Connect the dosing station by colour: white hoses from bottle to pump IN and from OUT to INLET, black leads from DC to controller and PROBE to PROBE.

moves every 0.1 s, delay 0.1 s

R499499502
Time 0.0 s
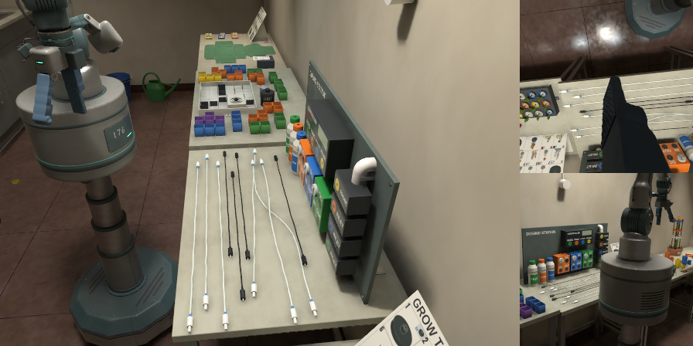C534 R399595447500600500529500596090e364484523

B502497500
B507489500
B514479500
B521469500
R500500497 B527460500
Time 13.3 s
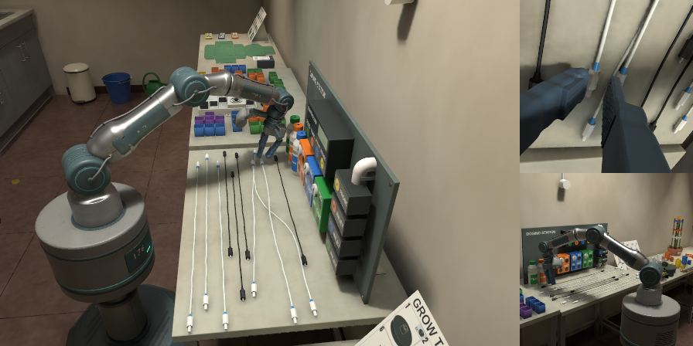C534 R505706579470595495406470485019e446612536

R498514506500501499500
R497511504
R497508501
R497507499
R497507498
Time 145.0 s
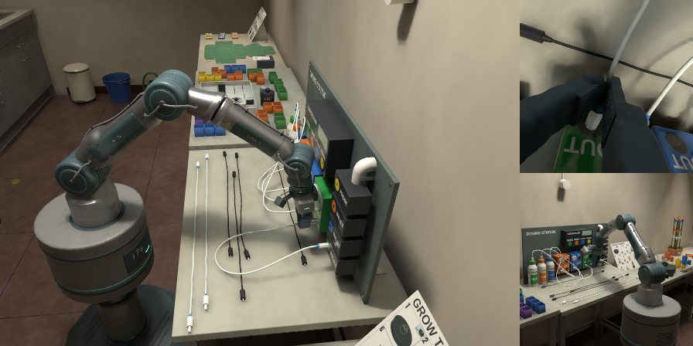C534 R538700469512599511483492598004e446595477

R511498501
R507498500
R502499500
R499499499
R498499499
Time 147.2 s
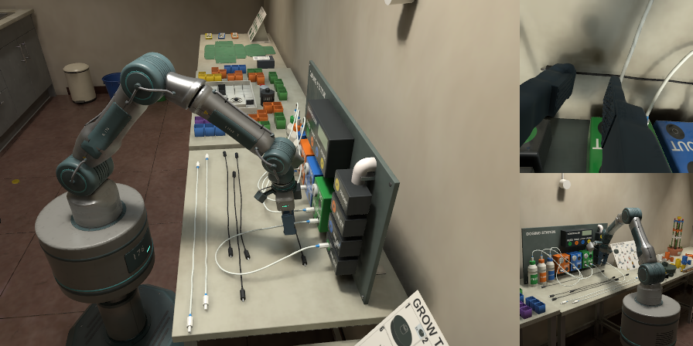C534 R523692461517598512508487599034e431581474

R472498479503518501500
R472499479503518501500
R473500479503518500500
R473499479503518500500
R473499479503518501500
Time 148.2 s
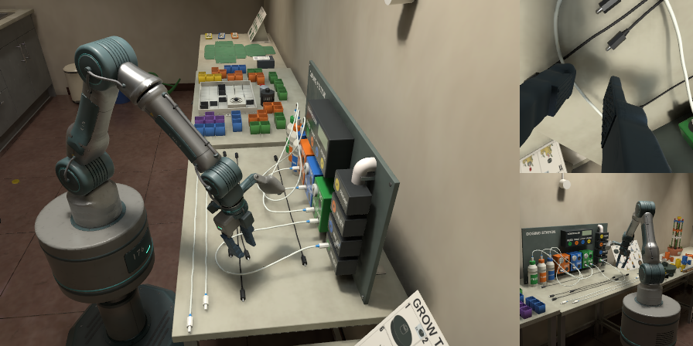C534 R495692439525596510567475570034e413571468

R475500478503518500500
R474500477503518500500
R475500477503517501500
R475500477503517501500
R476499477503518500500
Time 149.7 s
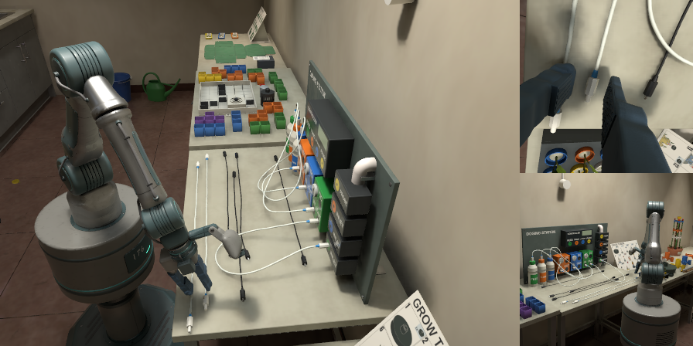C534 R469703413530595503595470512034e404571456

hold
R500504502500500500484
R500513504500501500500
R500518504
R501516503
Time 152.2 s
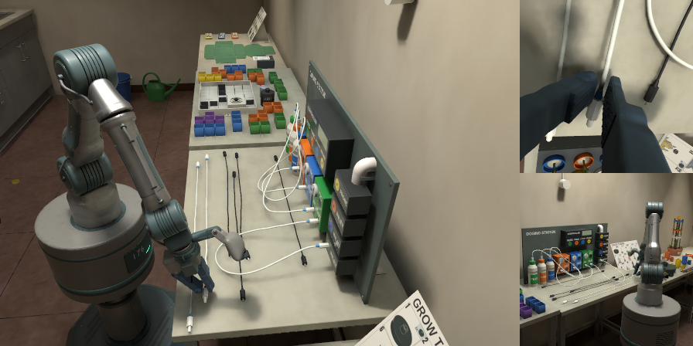C534 R470706414530595503595470511011e406572455

hold
hold
R500498502
R500498503
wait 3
R502490502498494500500
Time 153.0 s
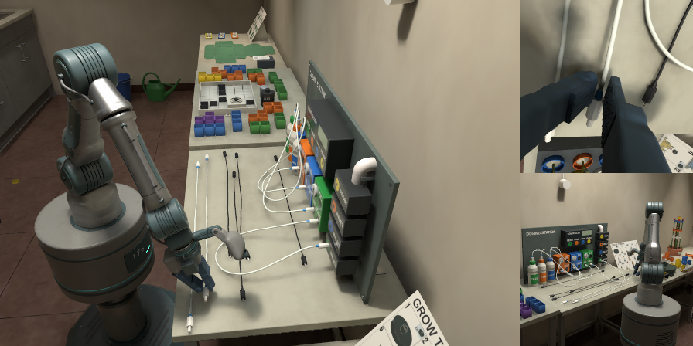C534 R470706415530595503595470511011e406572456

R504480503497487501500
R506474504496484502500
R508474505496483503500
R510474505496483502500
R510475505495483502500
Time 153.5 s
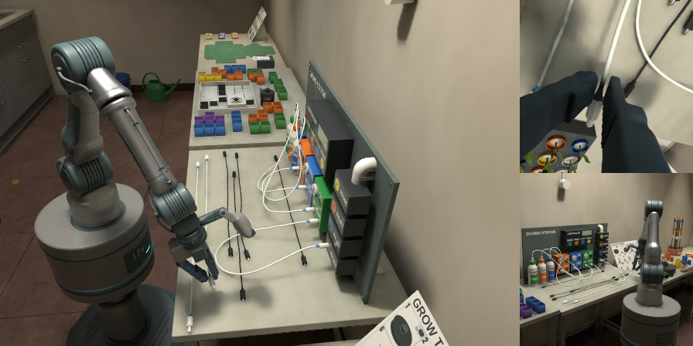C534 R474695416525597504590475536011e404569460

R511475506495483503500
R513475507495483503500
R515476508494483503500
R515477508494484503500
R517479509494484503500
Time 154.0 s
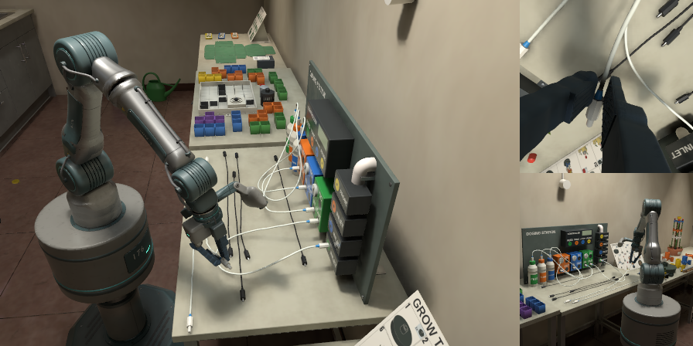C534 R481682419518598501574485566011e403568465

R518480509494484503500
R520482510493484503500
R521484510493484503500
R523487511492484503500
R524489511492484503500
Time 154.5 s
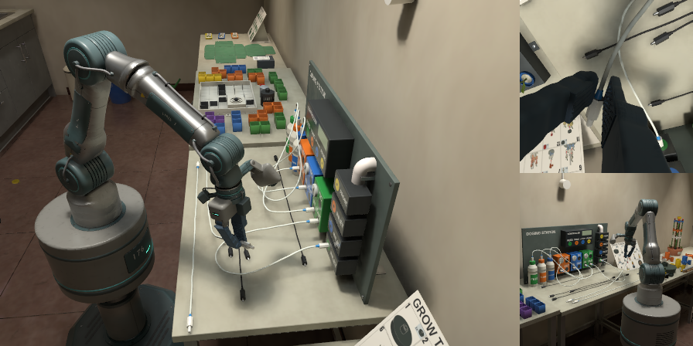C534 R494672424512599492548501587011e409569469

R525490512491485503500
R526493512491485503500
R527495513491485503500
R527497512490485503500
R527499512490486502500
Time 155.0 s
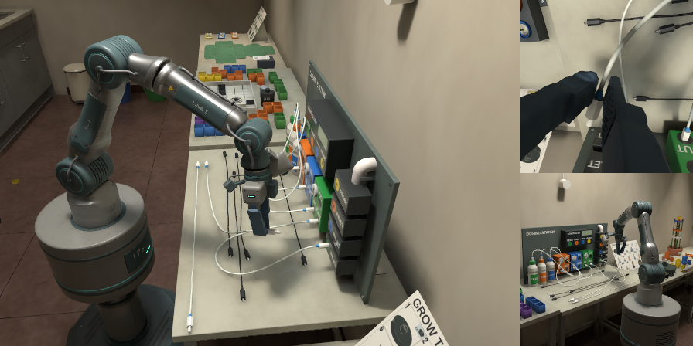C534 R509669430509597478520520596011e419573473

R527501513490486502500
R528503513489486502500
R528504512488486502500
R526505511489488502500
R523506509490490501500
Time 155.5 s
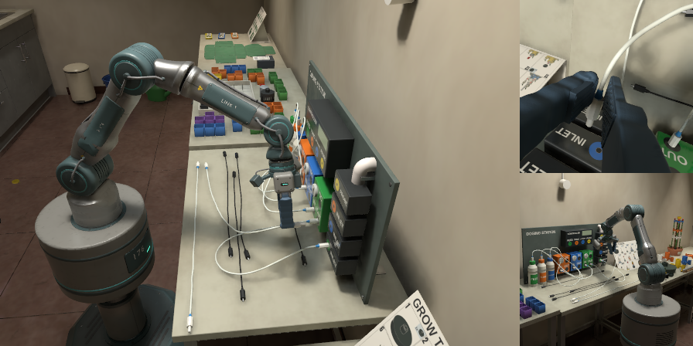C534 R523671435511592462497538592011e427578477

R522509508493493500500
R522511507497497500500
R519511505
R514510504
R507505502
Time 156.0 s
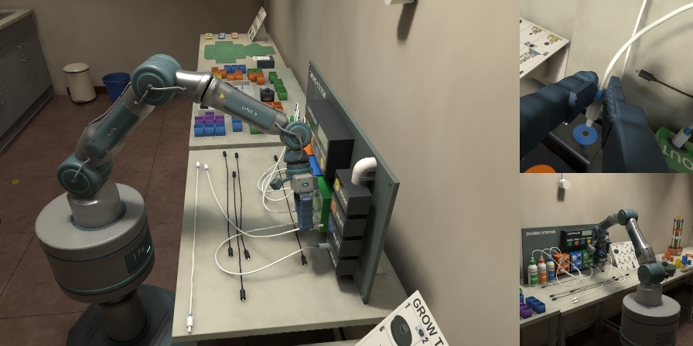C534 R536677439512589456489545588011e438586480

hold
hold
hold
hold
hold
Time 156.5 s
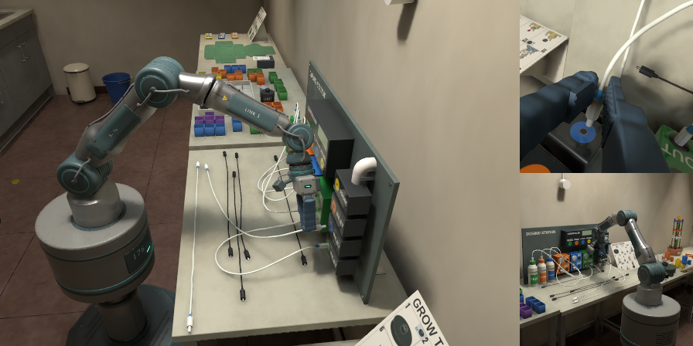C534 R537678439513589456489545588011e440587480

hold
R498498498
hold
hold
R499499500
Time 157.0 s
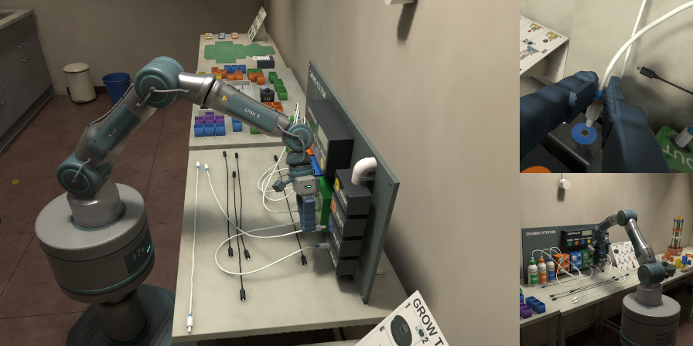C534 R537678439513589456489545588011e439587480

hold
R501499500
R503498500500499500500
R504498500
R504498500
R505498500
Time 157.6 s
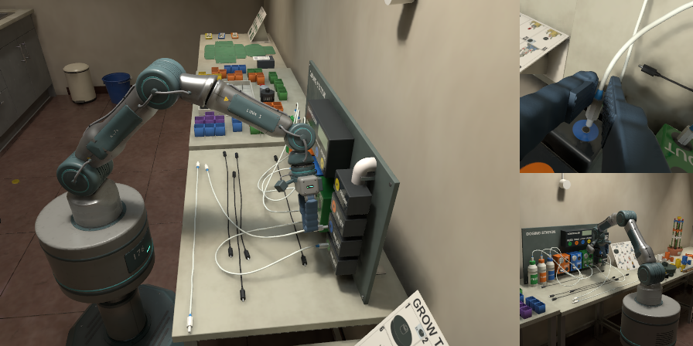C534 R539678439513589456488545588011e441588480

R505498500
R505498501
R504497501
R504498501
R506498502
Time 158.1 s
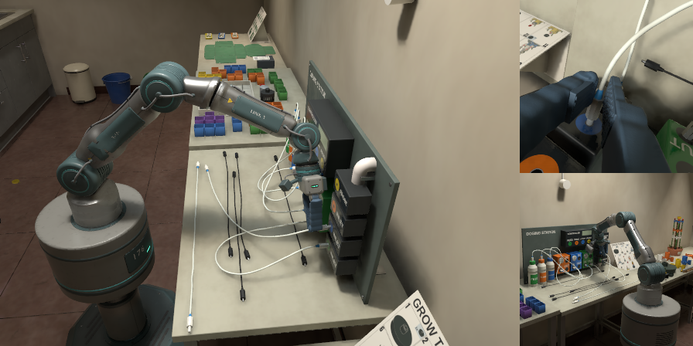C534 R541678439512589456488545588011e443590480

R506498502
R505498501500499499500
hold
R503498501
hold
R502498501
R500499500
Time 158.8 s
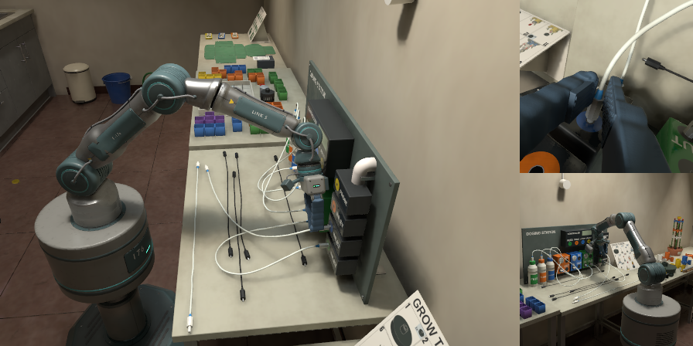C534 R542678439512589456488545588011e444592480

R499499500500499499510
R499499500500499500507
hold
hold
R497499499500499498500
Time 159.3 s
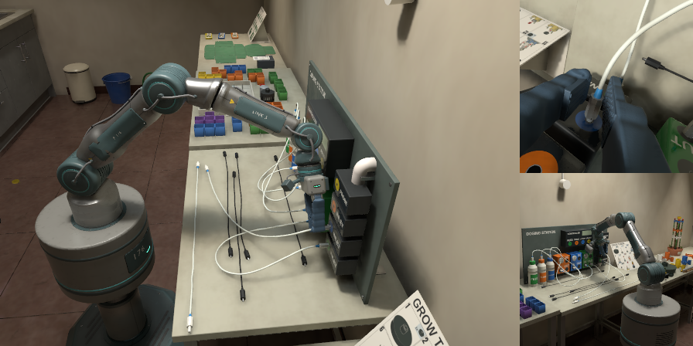C534 R542678439513589456487545588018e444591480

R495501498500498497500
R493502498501496497500
R493503498501496496500
R494501497501497497500
R498499497
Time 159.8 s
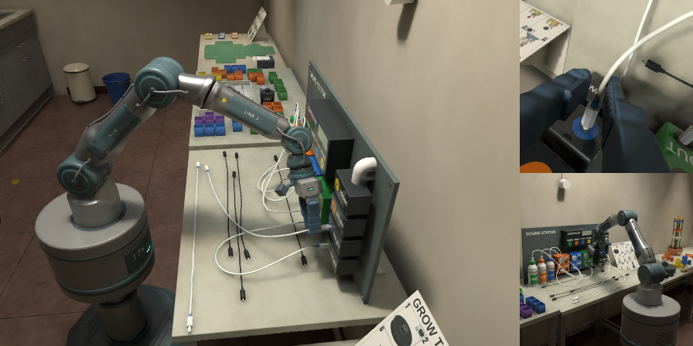C534 R540680438520588458485546588018e439587479

R500497497
R500498498
hold
R499498500500500499482
hold
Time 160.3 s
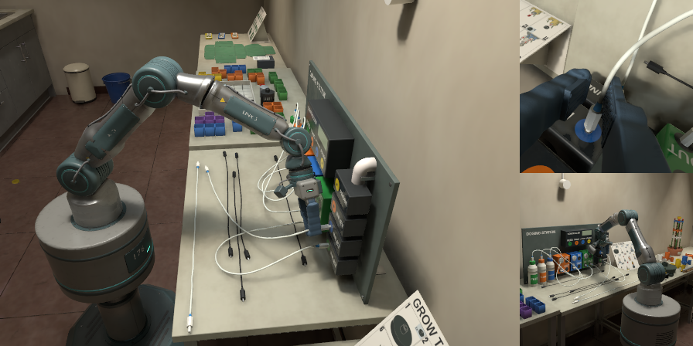C534 R540679437520589458484545588018e439587479

hold
hold
hold
R499499500
hold
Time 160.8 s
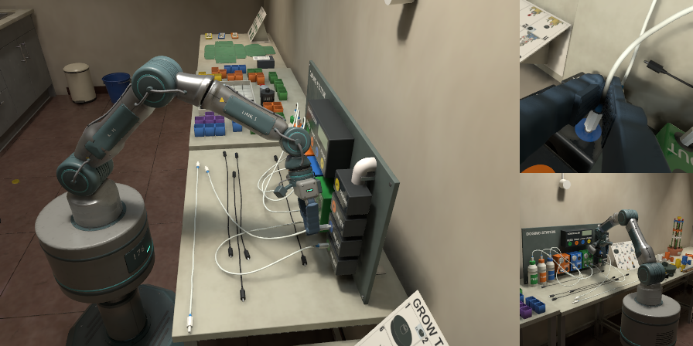C534 R540679437521588458485545588005e438586479

R503497500
R507496501
R511496502
R514496502
R517496503
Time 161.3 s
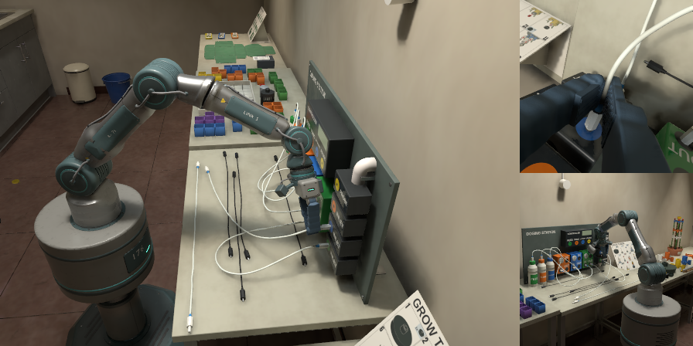C534 R540679437519589458484545588004e440588479

R519496504
R517497504
R515497503
R511498502
R507498502
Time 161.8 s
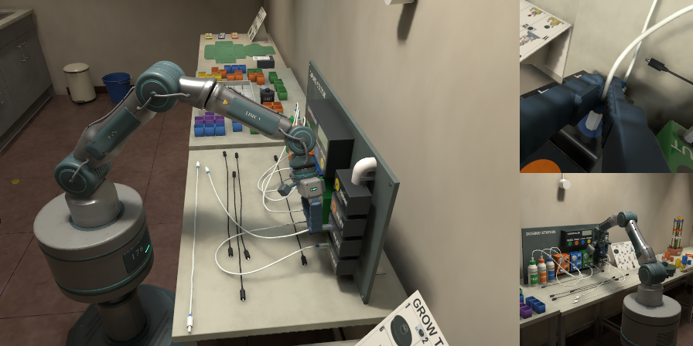C534 R541679437519589458484545588004e442589479

R503498501
R500499501
R499499501
hold
R499498501500500500500
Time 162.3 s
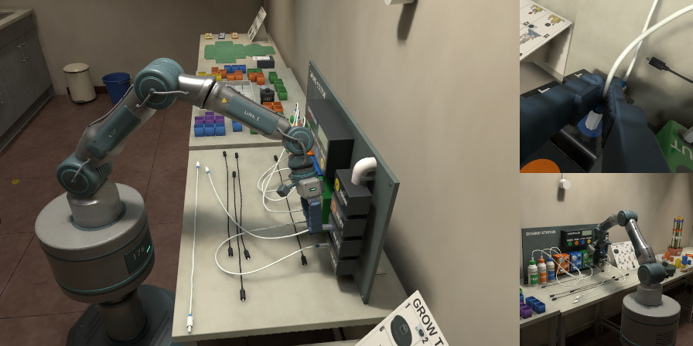C534 R541679437521588458485545588004e440588479

hold
hold
R499498500500500499513
hold
R499498500500500500500
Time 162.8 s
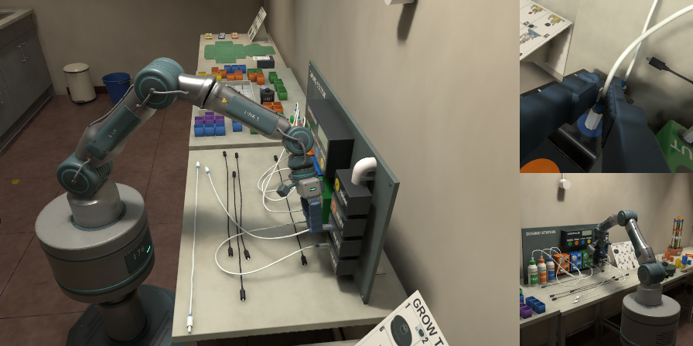C534 R541679437521588458485545588017e440587479

hold
R499497500
R496491503
R492484508500500500515
R487481513500498501500
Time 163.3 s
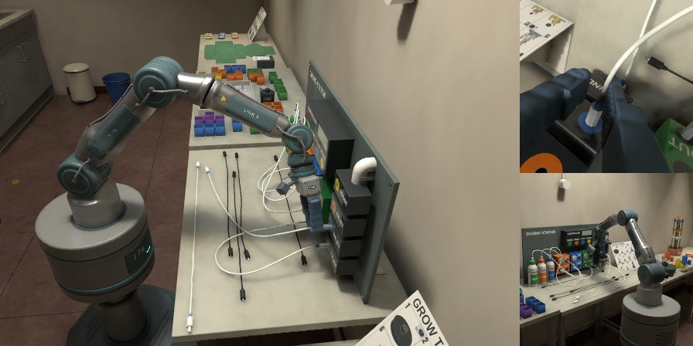C534 R541677438520588458484545588019e439587479

R483484517501496502500
R475491524502492505500
R469497530502488508500
R466500534503485509500
R465501536503485509500
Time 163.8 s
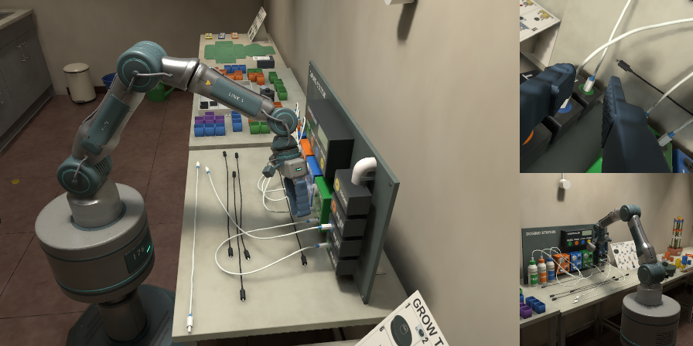C534 R529671451519591463468541585034e429578484

R464502537503485510500
R464503538503484510500
R465503538504484510500
R466503538504484509500
R467504538503484509500
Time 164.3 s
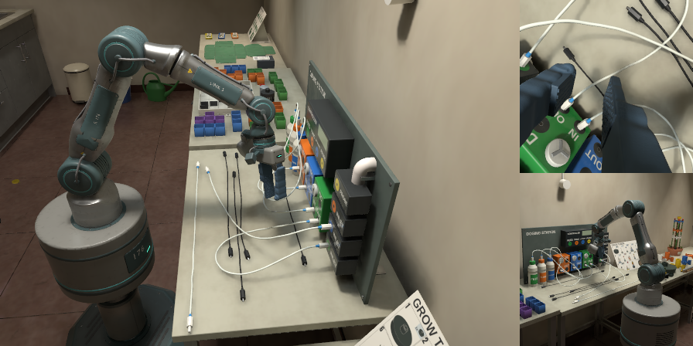C534 R511673472513596473438529573034e417571489

R467505539503484510500
R468506539504484510500
R468506539504484509500
R468506539503484509500
R468507540503484509500
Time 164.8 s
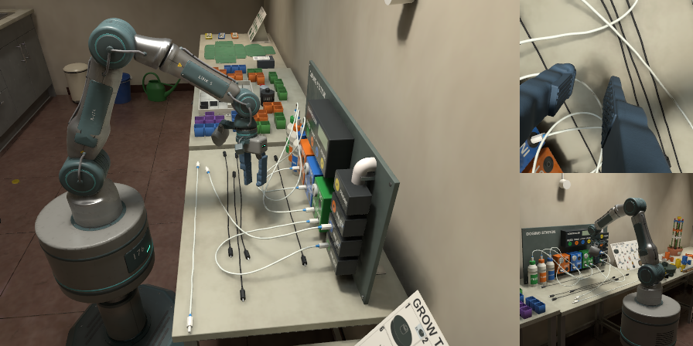C534 R494676494504598481415513551034e410567495

R470508540504484509500
R470508540504484509500
R470509540504484509500
R471510541504484509500
R472510541504483509500
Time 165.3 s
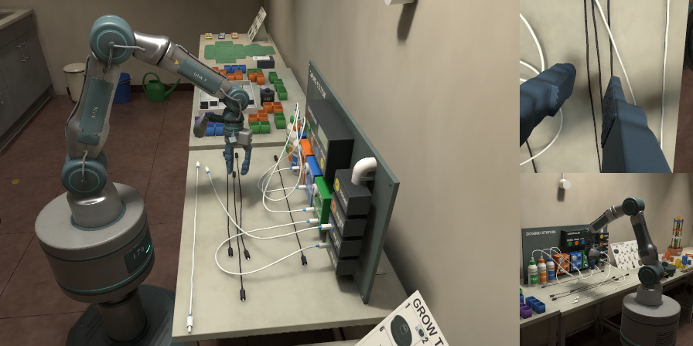C534 R479682517493599487403496523034e407567501

R472510541504483509500
R472510541504484509500
R472511541505484509500
R472511541505484509500
R472511541504485508500
